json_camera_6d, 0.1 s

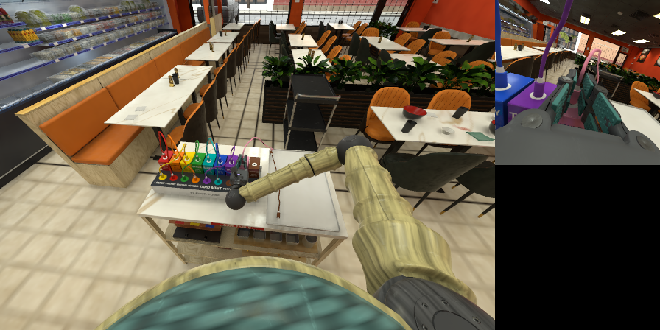R -25 -25 881, 11 -73 67, 99 8 -7, 14. Base. Head -11 46. Camera 1688, 0 -70 -72
{"arm": {"position": [-0.025, -0.025, 0.881], "rotation": [0.000, -0.676, -0.737, 0.994, 0.078, -0.072], "gripper": 0.014}, "base": [0.000, 0.000, 0.000], "head": [-0.196, 0.801]}

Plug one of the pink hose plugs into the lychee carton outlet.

{"arm": {"position": [-0.025, -0.015, 0.892], "rotation": [-0.005, -0.682, -0.731, 0.995, 0.073, -0.075], "gripper": 0.000}, "base": [0.000, 0.000, 0.000], "head": [-0.195, 0.801]}
